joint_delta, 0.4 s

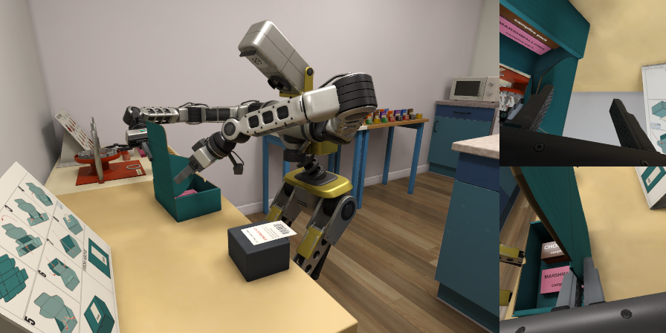R joints 88 49 -83 68 138 -81 -75, 525 -194 172, -6 79 -61, 100 6 -2, 5. L joints 121 43 -124 113 -90 22 23, 499 55 169, 47 -61 -64, 78 62 -2, 74. Torso joints 306. Base. Camera 783 816 432, -53 -80 -29, -83 56 -2

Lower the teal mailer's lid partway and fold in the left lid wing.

R486552513596472570480495 L416498572466626487212501 B500500500
